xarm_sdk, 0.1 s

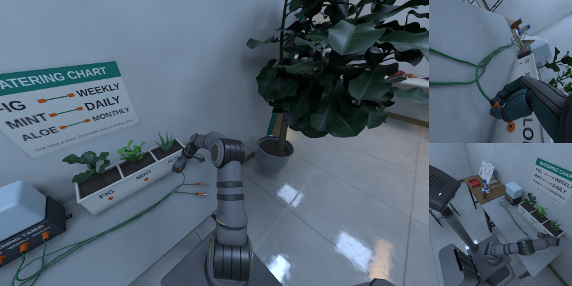R 531 -94 57, 25 -2 -97, 10 100 0, 10, tips 13 27 105, 18 49 105, 4 51 105. Base. Camera 4 102 688, 59 -50 -63, -65 -76 0
arm.set_servo_cartesian([531.0, -93.8, 57.2, 179.7, 14.7, 174.2])
arm.set_gripper_position(106)
arm.move_thumb(12.6, 27.4, 104.5)
arm.move_index(18.4, 49.0, 105.4)
arm.move_middle(3.8, 51.2, 104.9)
base.move(0.0, 0.0, 0.0)

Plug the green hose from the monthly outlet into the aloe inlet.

arm.set_servo_cartesian([537.2, -94.4, 55.0, 179.9, 16.5, 179.8])
arm.set_gripper_position(0)
arm.move_thumb(13.7, 41.6, 99.9)
arm.move_index(17.4, 39.3, 101.6)
arm.move_middle(3.9, 46.3, 103.1)
base.move(0.0, -0.2, 0.0)
